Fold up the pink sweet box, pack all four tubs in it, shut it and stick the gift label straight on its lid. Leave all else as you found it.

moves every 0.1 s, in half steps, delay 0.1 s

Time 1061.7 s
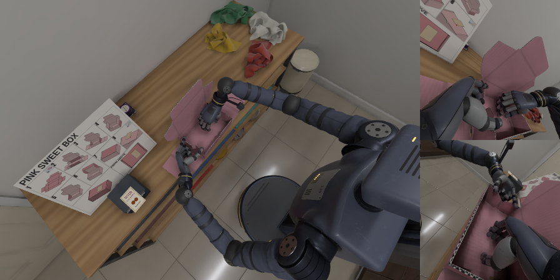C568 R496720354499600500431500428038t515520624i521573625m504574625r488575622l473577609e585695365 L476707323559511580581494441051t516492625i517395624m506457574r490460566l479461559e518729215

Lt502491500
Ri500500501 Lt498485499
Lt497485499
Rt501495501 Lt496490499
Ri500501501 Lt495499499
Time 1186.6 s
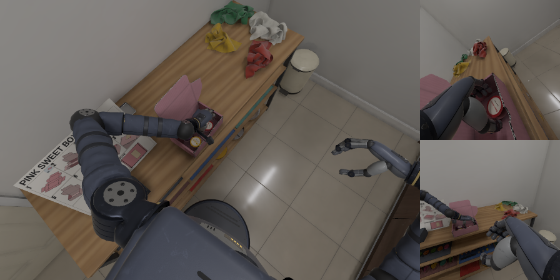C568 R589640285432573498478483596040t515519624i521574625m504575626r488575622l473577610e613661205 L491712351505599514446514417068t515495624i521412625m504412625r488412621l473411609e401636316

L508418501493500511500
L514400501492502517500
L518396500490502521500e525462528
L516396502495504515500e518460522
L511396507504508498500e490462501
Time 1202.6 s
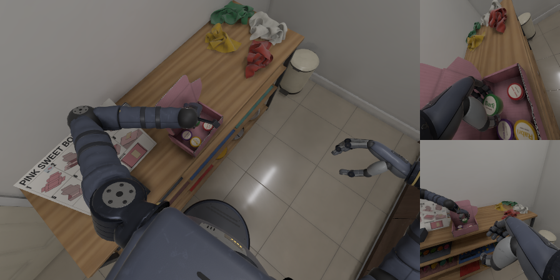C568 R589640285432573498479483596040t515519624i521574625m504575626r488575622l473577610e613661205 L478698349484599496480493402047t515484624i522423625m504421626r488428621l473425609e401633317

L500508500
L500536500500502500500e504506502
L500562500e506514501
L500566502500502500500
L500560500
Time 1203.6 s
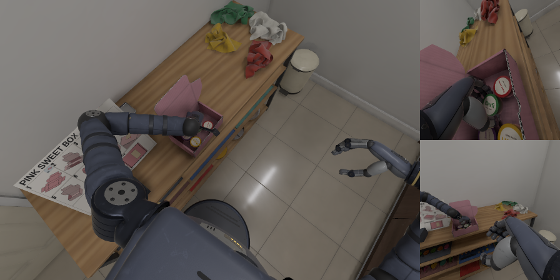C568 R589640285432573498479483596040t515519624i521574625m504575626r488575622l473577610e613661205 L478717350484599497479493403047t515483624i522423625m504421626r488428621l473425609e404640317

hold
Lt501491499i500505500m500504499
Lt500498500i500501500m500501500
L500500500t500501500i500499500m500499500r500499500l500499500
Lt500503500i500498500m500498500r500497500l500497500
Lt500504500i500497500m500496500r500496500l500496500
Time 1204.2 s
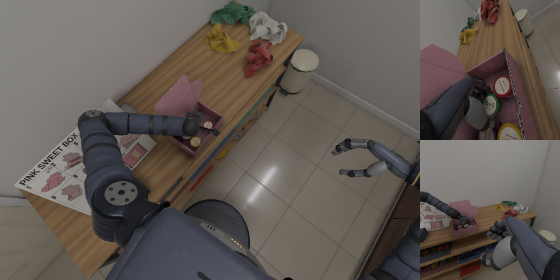C568 R589640285432573498479483596040t515519624i521574625m504575626r488575622l473577610e613661205 L478717350484599496479493403050t515485624i522421625m504420626r488427621l473425609e404640317

Lt500506500i500495500m500495500r500492500l500492500
Lt500508500i499493500m500494500r500487500l500491501
hold
hold
Lt500501500l500497499
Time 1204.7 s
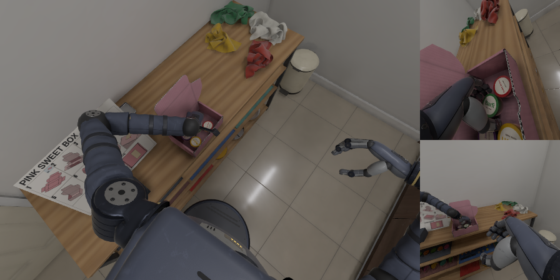C568 R589640285432573498478483596040t515519624i521574625m504575626r488575622l473577610e613661205 L478717350484599497479493402065t515493624i521414626m504413626r488414622l473413610e404640317

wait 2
L500494500
L498478500
L498464500
L500460500
L502452498
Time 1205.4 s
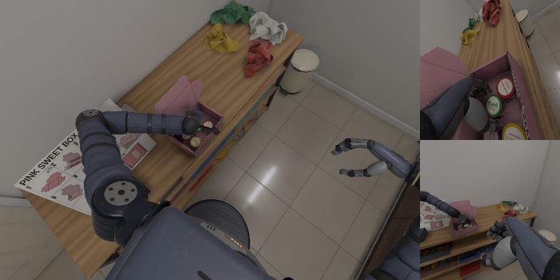C568 R589640285432573498478483596040t515519624i521574625m504575626r488575622l473577610e613661205 L478713350484599497479493402066t515494624i521413625m504413626r488413621l473413610e403638317

L504428498
L507410493500506500500
L518410482500518498500e488462503
L525424473499526494500
L531444471497532492500
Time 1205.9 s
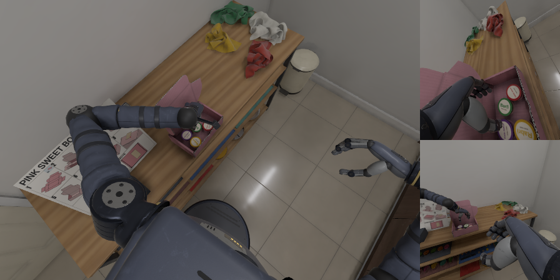C568 R589640285432573498478483596040t515519624i521574625m504575626r488575622l473577610e613661205 L480694348484599498473494404066t515494624i521413625m504413626r488413621l473413610e400631317

L533460468497534492500
L535468464497536492500
L538474458497536492500
L541480452499536492500
L545486445499536492500
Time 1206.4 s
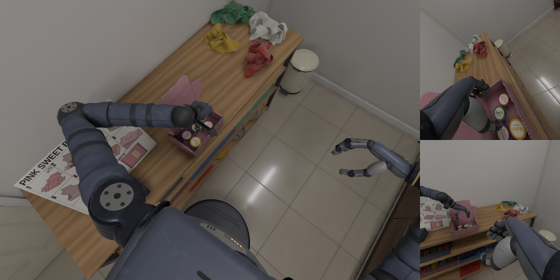C568 R589640285432573498478483596040t515519624i521574625m504575626r488575622l473577610e613661205 L489683339491600500444495417066t515494624i521413625m504413626r488413621l473413610e398627317

L548490441497536492500
L548490439497534492500
L548490439497534492500e522504516
L543492447497530492500
L525496469499518494500
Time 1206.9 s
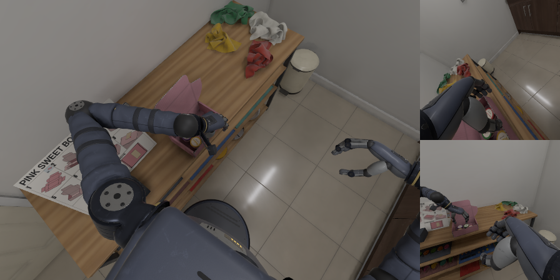C568 R589640285432573498478483596040t515519624i521574625m504575626r488575622l473577610e613661205 L502679323498600501420499440066t515494624i521413625m504413626r488413621l473413610e403629320

hold
hold
hold
hold
hold
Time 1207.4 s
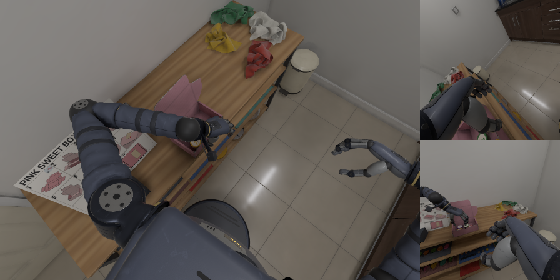C568 R589640285432573498478483596040t515519624i521574625m504575626r488575622l473577610e613661205 L505679319501600501416501446066t515494624i521413625m504413626r488413621l473413610e404630321

B500500495
B500500482
B500500465
R504500498 L504498498 B500500450
R506500495 L506498497 B500500439
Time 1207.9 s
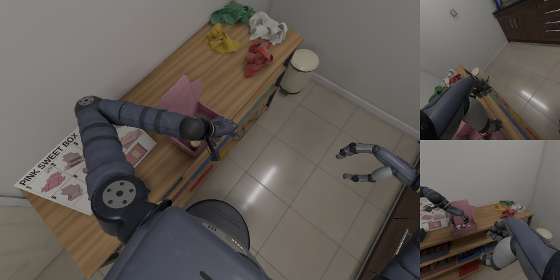C568 R593640281432573501483483597040t515519624i521574625m504575626r488575622l473577610e613661199 L510679319501600500413501450066t515494624i521413625m504413626r488413621l473413610e410629325

R504500496 B500500432
B500500429
B500500430
B500500435
B500500443
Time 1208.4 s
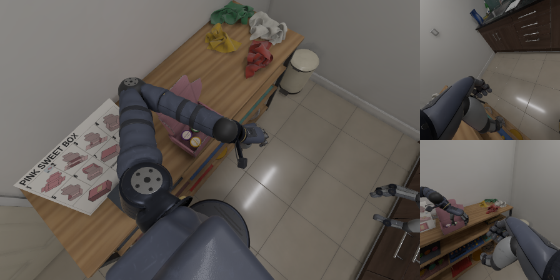C568 R607640253434573518508483598040t515519624i521574625m504575626r488575622l473577610e607661169 L537679310501600500404501473066t515494624i521413625m504413626r488413621l473413610e440630341

B500500455
B500500471
B500500487
R497500506 L496500502 B506500492
B516500485
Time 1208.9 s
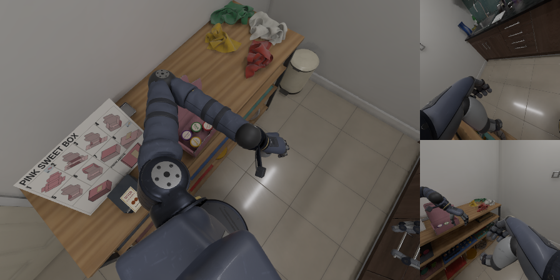C568 R612640235438573527522482596040t515519624i521574625m504575626r488575622l473577610e599661153 L551679302501600500401501487066t515494624i521413625m504413626r488413621l473413610e460630346

R504502504 B528499471
R512504501 L510504503 B539499458
L512504501 B550498448
R508504497 B557497441
B562496434
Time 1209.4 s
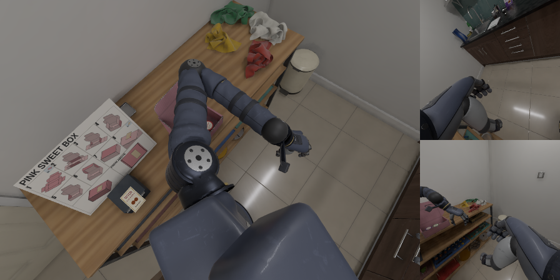C568 R627640230441573534533483593040t515519624i521574625m504575626r488575622l473577610e606661149 L574679303501600500400501499066t515494624i521413625m504413626r488413621l473413610e489630358

L502500498 B565496432
B566496433
B563496435
B558497439
L496498498 B552497447
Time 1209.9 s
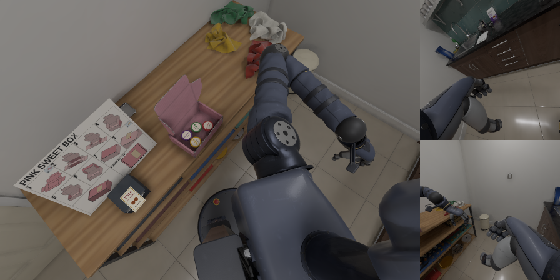C568 R658640211452573548555483582040t515519624i521574625m504575626r488575622l473577610e617661138 L625679295501600500403501524066t515494624i521413625m504413626r488413621l473413610e556630369

B543498456
R494496501 B532499467
B519499481
R492496503 L492498503
R490496503 B501499502
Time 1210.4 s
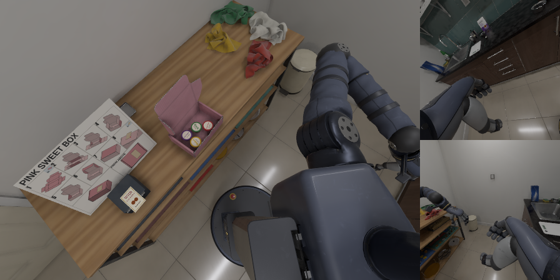C568 R675640196459573554566483573040t515519624i521574625m504575626r488575622l473577610e622661131 L654679285500600500407500538066t515494624i521413625m504413626r488413621l473413610e596630368

B500499508
L498498500500500500500 B500499513
B500499519
B500499524
R500500502 L498500502 B500499529
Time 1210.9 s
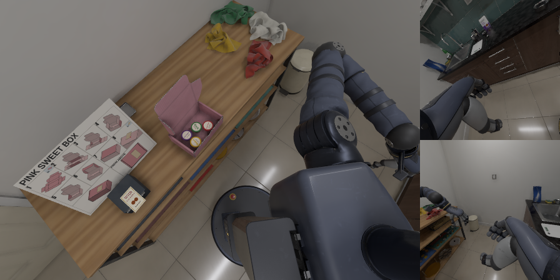C568 R675640201457573553564483575040t515519624i521574625m504575626r488575622l473577610e626661133 L652679288500600500406500535066t515494624i521413625m504413626r488413621l473413610e592630370

B500499534
B500499539
R500500502 L500500502 B500499544
B500499548
B500499553
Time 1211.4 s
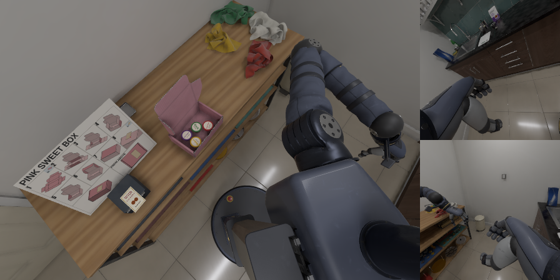C568 R679640217451573547553483583040t515519624i521574625m504575626r488575622l473577610e639661144 L644679301500600500402500522066t515494624i521413625m504413626r488413621l473413610e573629373

B500499557
B500499561
R498498502 L498500500 B500499564
B500499568
B501499571
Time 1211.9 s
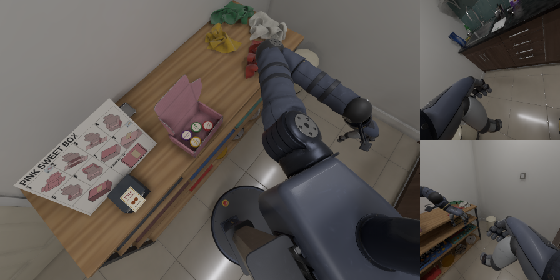C568 R680640244442573535534483592040t515519624i521574625m504575626r488575622l473577610e657661164 L627679318500600500400500500066t515494624i521413625m504413626r488413621l473413610e543629374

B501499575
B501499578
L498500500 B500499580
B501499582
B501499583
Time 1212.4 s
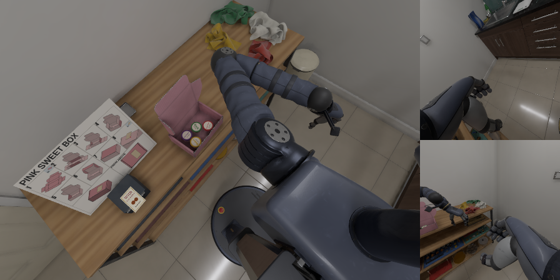C568 R672640279434573518507483598040t515519624i521574625m504575626r488575622l473577610e672661195 L601679335500600500404500473066t515494624i521413625m504413626r488413621l473413610e505629365

B501499585
B501499587
B501499588
R498500500 B501499588
B501499588
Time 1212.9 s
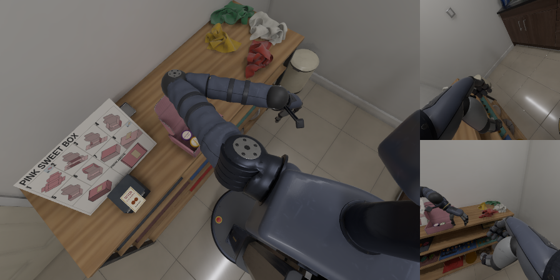C568 R653640313432573496476483595040t515519624i521574625m504575626r488575622l473577610e679661234 L567679344500600500417500444066t515494624i521413625m504413626r488413621l473413610e466629343

B501499588
B501499588
B501499587
B501499586
B501499585
